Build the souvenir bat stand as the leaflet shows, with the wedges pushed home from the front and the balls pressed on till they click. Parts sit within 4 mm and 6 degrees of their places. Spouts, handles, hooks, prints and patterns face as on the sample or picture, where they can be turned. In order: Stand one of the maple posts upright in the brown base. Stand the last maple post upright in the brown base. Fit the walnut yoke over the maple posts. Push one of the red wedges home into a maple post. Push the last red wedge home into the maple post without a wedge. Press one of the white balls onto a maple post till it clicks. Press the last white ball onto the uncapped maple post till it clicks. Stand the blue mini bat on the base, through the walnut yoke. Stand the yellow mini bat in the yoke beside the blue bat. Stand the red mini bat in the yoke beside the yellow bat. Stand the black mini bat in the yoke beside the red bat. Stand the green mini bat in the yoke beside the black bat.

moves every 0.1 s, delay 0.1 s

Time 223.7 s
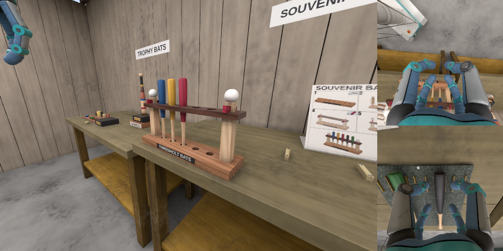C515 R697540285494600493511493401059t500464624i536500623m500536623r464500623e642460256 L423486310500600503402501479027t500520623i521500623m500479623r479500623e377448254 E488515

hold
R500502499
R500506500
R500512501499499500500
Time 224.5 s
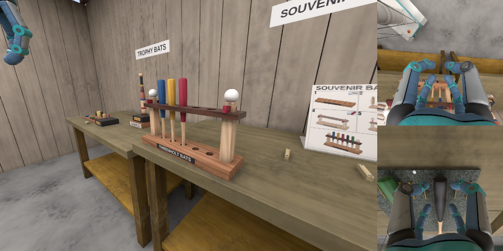C515 R697548286493599491512492401059t500464624i536500623m500536623r464500623e641466261 L423486310500600503402501479027t500520623i521500623m500479623r479500623e377448254 E488515

R500507499
hold
hold
hold
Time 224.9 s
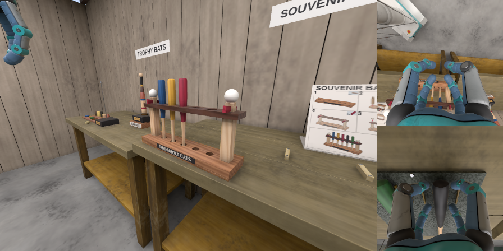C515 R697552286493599491512492401059t500464624i536500623m500536623r464500623e641468262 L423486310500600503402501479027t500520623i521500623m500479623r479500623e377448254 E488515

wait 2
Rt500506500i495500500m500495500r505500500
hold
Rt500506500i495500500m500495500
Rt500506500i495500500m500495500r505500500
Rt500506500i495500500m500495500r504500500
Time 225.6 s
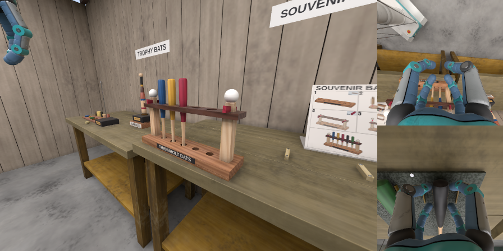C515 R697551286493599491512492401049t500470624i532500623m500532623r468500623e641468262 L423486310500600503402501479027t500520623i521500623m500479623r479500623e377448254 E488515

Rt500506500i495500500m500495500r504500500
Rt500501499i499500500m500497500r504500500
Rm500500499r505500500
Rt500503499i498500499m500498499r501500500
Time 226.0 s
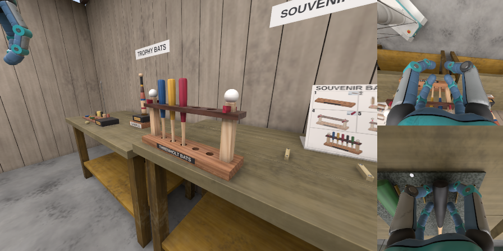C515 R697551286493599491512492401042t500473624i529500624m500529624r472500623e641468262 L423486310500600503402501479027t500520623i521500623m500479623r479500623e377448254 E488515

Rt500508498i491500497m500492497r505500498
Rt500512497i485500495m500486496r510500496
Rt500513495i482500493m500482494r515500494
Ri483500494m500484494r514500495
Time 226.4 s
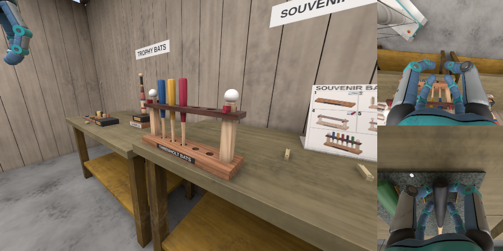C515 R697551286493599491512492401040t500475624i528500623m500528623r474500623e641468262 L423486310500600503402501479027t500520623i521500623m500479623r479500623e377448254 E488515

Rm500485495r513500495
hold
hold
R500487500e501492492
R500475500e502485484
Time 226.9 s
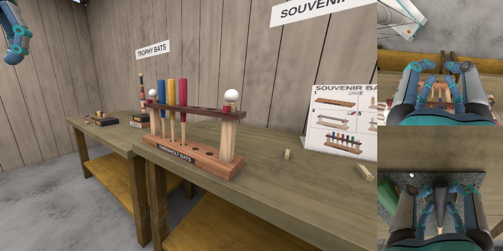C515 R697551286493599491512491401038t500475623i527500623m500527623r475500622e641468262 L423486310500600503402501479027t500520623i521500623m500479623r479500623e377448254 E488515

R499470499e503484483
R499472499
R500482499
hold
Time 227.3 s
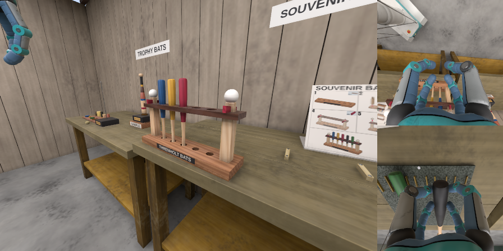C515 R697540286494599491512492401038t500475623i527500623m500527623r475500622e642462256 L423486310500600503402501479027t500520623i521500623m500479623r479500623e377448254 E488515

hold
hold
B496500503
B484500511
B470499523
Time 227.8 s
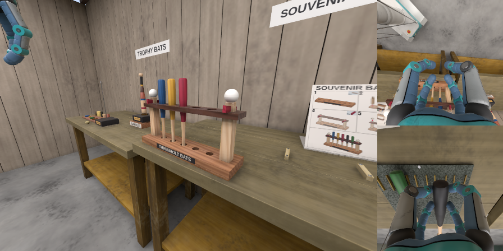C515 R697539286494599491512492401038t500475623i527500623m500527623r475500622e642461255 L423486310500600502402501479027t500520623i521500623m500479623r479500623e377448254 E488515

R500498496 B458499534
L500497496 B450500539
R500499500 B448501542
Rm501485494 B453501543
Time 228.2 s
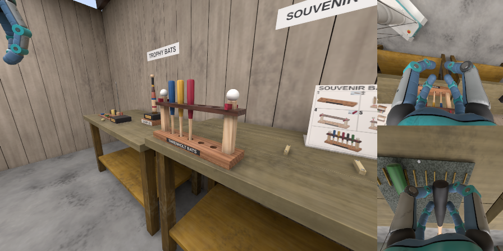C515 R697539286493599491512492401038t500475623i527500623m500527623r475500622e642461255 L423486310500600503402501479027t500520623i521500623m500479623r479500623e377448254 E488515

Rm501485494 B463502540
R499499502m501485494 B478502531
Rm501485494
Rm502485494
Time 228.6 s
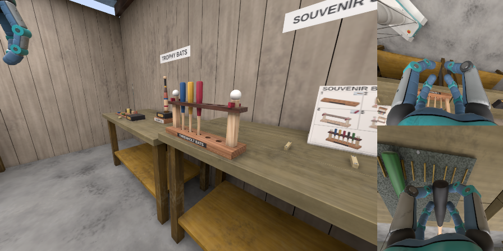C515 R697539286493599491512492401038t500475623i527500623m500527623r475500622e642461257 L423486310500600503402501479027t500520623i521500623m500479623r479500623e376448254 E488515

R501499499i484499494m502485494r513499495 L501500502
R502498496i484499494m502485494r513499495
Ri484499494m502485494r513499495
Ri484499494m502485494r513499495
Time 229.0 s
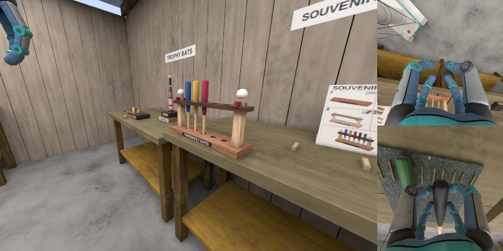C515 R697539286493599491512492401038t500475623i527500623m500527623r475500622e642461256 L423486310500600503402501479027t500520623i521500623m500479623r479500623e377448255 E488515

Ri484499494m502485494r513499495
Ri484499494m502485494r513499495
Ri484499494m502485494r513499495 L500498498
Ri484499494m502485494r513499495
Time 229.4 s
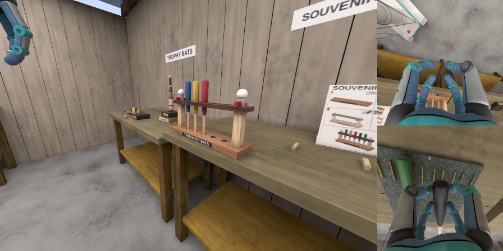C515 R697539286493599491512492401038t500475623i527500623m500527623r475500622e642461255 L423486310500600503402501479027t500520623i521500623m500479623r479500623e377448254 E488515

R497496502i484499494m502485494r513499495 B500500500
R490491507502500499500i484499494m502485494r513499495
R479484513505500497500i484499494m502485494r513499495
R466475522507500495500i484499494m502485494r513499495
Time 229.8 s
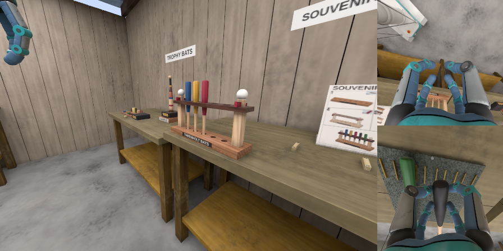C515 R695538287494600492512493401038t500475623i527500623m500527623r475500622e642459253 L423486310500600503402501479027t500520623i521500623m500479623r479500623e377448254 E488515

R459467529509500494500i484499494m502485494r513499495
R457464532510500493500i484499494m502485494r513499495
R456465532509500493500i484499494m502485494r512499495
R456466531509500494500i484499494m502485494r512499495
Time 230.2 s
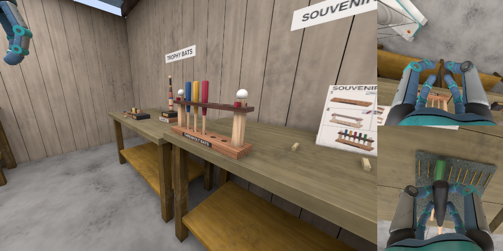C515 R680525300504600505512505401038t500475623i527500623m500527623r475500622e642452236 L423486310500600503402501479027t500520623i521500623m500479623r479500623e377448254 E488515

R456467531509500494500i484499494m502485494r512499495
R456466531509500494500i484499494m503485494r512499495
R456466531509499494500i484499494m503485494r512499495e501502505
R456467532510499494500i484499494m503485494r512499495
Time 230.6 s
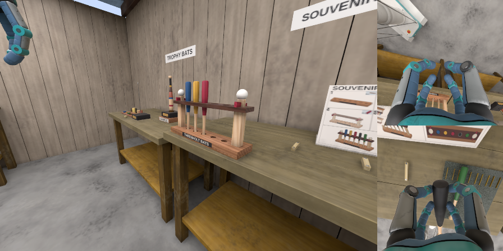C515 R661510314515597519514517402038t500475623i527500623m500527623r475500622e642449233 L423486310500600503402501479027t500520623i521500623m500479623r479500623e377448254 E488515

R457467532510500494500i484499494m503486494r512499495
R457467531509500493500i484499494m503486494r512499495
R457466531509500493500i484499494m503486494r512499495
R457466531509500493500i484499494m503486495r512499495
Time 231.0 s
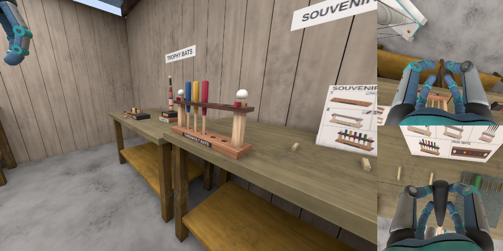C515 R642496329525591533517530406038t500475623i527500623m500527623r475500622e642450240 L423486310500600503402501479027t500520623i521500623m500479623r479500623e377448254 E488515

R457466531509500493500i484499494m503486495r512499495
R457467531509500493500i484499494m503486495r512499495
R456466532510500493500i484499494m503486495r512499495
R457466532510499493500i484499494m503486495r512499495
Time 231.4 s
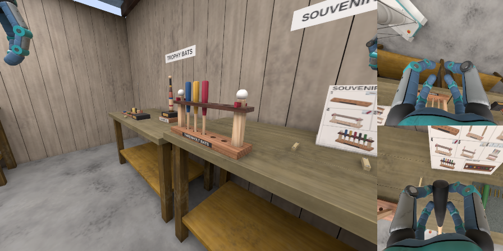C515 R623481344534582546521541411038t500475623i527500623m500527623r475500622e639451257 L423486310500600503402501479027t500520623i521500623m500479623r479500623e377448254 E488515

R457466531509499493500i484499494m503486495r512499495
R457466531509500493500i484499494m503486495r512499495e471494544
R457466532510500493500i484499494m503486495r512499495e467491541
R457466531510500493500i484499494m503486495r512499495e463490538
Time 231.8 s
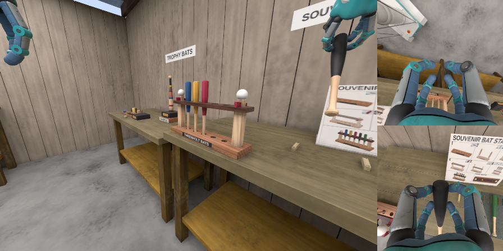C515 R604467359542571557526551418038t500475623i527500623m500527623r475500622e628450277 L423486310500600503402501479027t500520623i521500623m500479623r479500623e377448254 E488515

R456468531510500493500i484499494m503486495r512499495
R455468531510499492500i484499494m503486495r512499495
R453470530510499492500i484499494m503486495r512499495
R452472528511500492500i484499494m503486495r512499495
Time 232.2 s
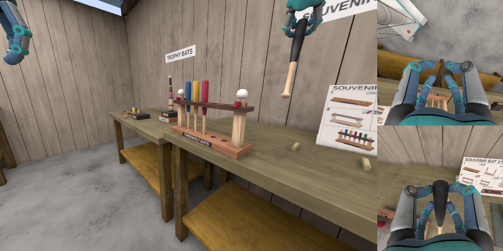C515 R585452373549557566533559426038t500475623i527500623m500527623r475500622e611446293 L423486310500600503402501479027t500520623i521500623m500479623r479500623e377448254 E488515

R450476527511500492500i484499494m503486495r512499495
R446480525512500492500i484499494m503486495r512499495
R443488520512500492500i484499494m503486495r512499495e445494512
R441499514511499491500i484499494m503486495r512499495e447496508
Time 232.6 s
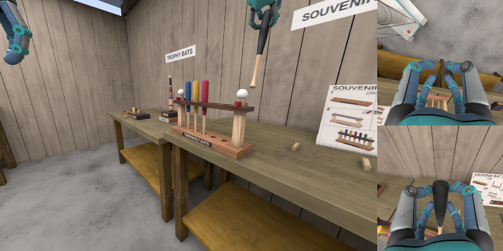C515 R559442387555536575541566437038t500475623i527500623m500527623r475500622e581442304 L423486310500600503402501479027t500520623i521500623m500479623r479500623e377448254 E488515

R441510507511499492500i484499494m503486495r512499495e449497504
R443519501510500493500i484499494m503486495r512499495e450501501
R450521497508500494500i484499494m503486495r512499495e455505500
R464516497506500495500i484499494m503486495r512499495e465504498
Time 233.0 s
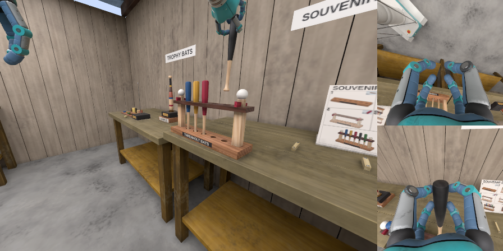C515 R534447391558517579550570448038t500475623i527500623m500527623r475500622e559442306 L423486310500600503402501479027t500520623i521500623m500479623r479500623e377448254 E488515

R480508497504500497500i484499494m503486495r512499495e479501497
R492502498i484499494m504486495r511499495
R499500499i484499494m504486495r511499495
Ri484499494m504486495r511499495
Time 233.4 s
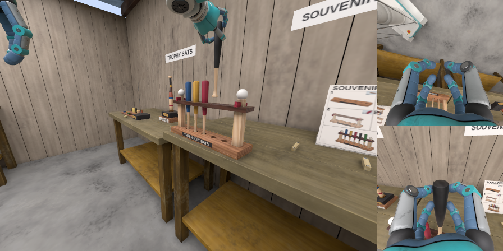C515 R526451390559511580552570452038t500475623i527500623m500527623r475500622e553442305 L423486310500600503402501479027t500520623i521500623m500479623r479500623e377448254 E488515

Ri484499494m504486495r511499496
Ri484499494m504486495r511499496
Ri484499494m504486495r511499496
R501498498i484499494m504486495r511499496
Ri484499494m504486495r511499496
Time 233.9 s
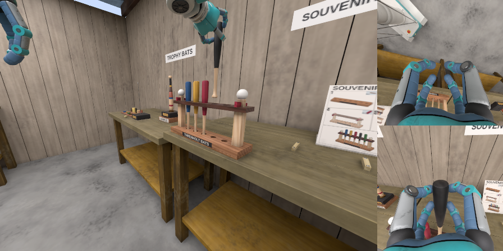C515 R526451390559512580552570452038t500475623i527500623m500527623r475500622e553442305 L423486310500600503402501479027t500520623i521500623m500479623r479500623e377448254 E488515

Ri484499494m504486495r511499496
Ri484499494m504486495r511499496
Ri484499494m504486495r511499496
Ri484499494m504486495r511499496
R501501499i484499494m504486495r511499496
R501505500i484498494m504486495r511498496
R501514501i484498494m504486495r511498496
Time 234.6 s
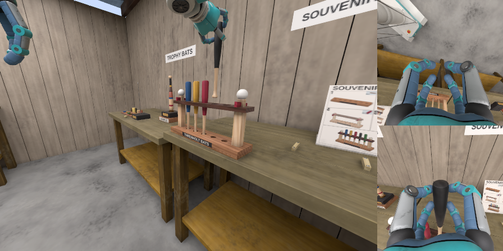C515 R526452390559512580552570452038t500475623i527500623m500527623r475500622e554443305 L423486310500600503402501479027t500520623i521500623m500479623r479500623e377448254 E488515

R501522501499500499500i484498494m504486495r511498496
R501528501i484498494m504486495r511498496
R500532500i484498494m504486495r511498496
R500533499i484498494m504486495r511498496e498510503
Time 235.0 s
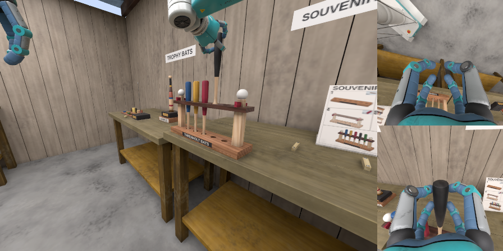C515 R526461391559512580553569451038t500475623i527500623m500527623r475500622e554447307 L423486310500600503402501479027t500520623i521500623m500479623r479500623e377448254 E488515

R500533499i484498494m504486495r511498496e496509502
R500532498i484498494m504486495r511498496
R501534499i484498494m504486495r511498496
R501533499i484498494m504486495r511498496
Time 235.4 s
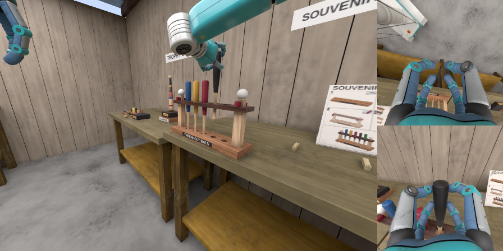C515 R526478391559512580553569451038t500475623i527500623m500527623r475500622e553454309 L423486310500600503402501479027t500520623i521500623m500479623r479500623e377448254 E488515

R500530499i484498494m504487495r511498496
R500522499i484498494m504487495r511498496
R501514499i484498494m504487495r511498496
R501506499i484498494m504487495r511498496
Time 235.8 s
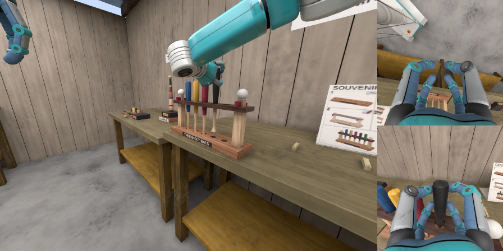C515 R526490391559512580553569451038t500475623i527500623m500527623r475500622e552460310 L423486310500600503402501479027t500520623i521500623m500479623r479500623e377448254 E488515

Ri484498494m504487495r510498496
Ri484498494m504487495r510498496
Ri484498494m504487496r510498497
R500498499i484498494m504487496r510498497
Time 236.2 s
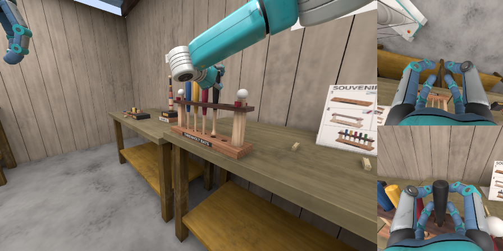C515 R526491391559512580553569451038t500475623i527500623m500527623r475500622e552460310 L423486310500600503402501479027t500520623i521500623m500479623r479500623e377448254 E488515

R499500499i484498494m504487496r510498497
R499502499499500501500i484498494m504486495r511498496
R499504499i484498494m504486495r511498496
R500504499i484498494m504486495r511498496
